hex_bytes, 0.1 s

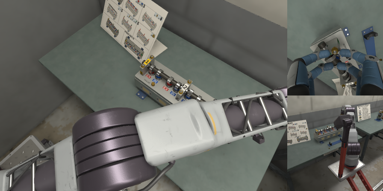R 286 582 178, -8 98 19, -92 0 -39, 21, tips 17 -19 131, 18 18 131, -18 11 130, -18 -12 129. Base. Camera 1639, -1 91 42, 100 1 0

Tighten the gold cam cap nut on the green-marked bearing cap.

800800800800800800CD180480D7F78007F17FA800800800800800800800800800
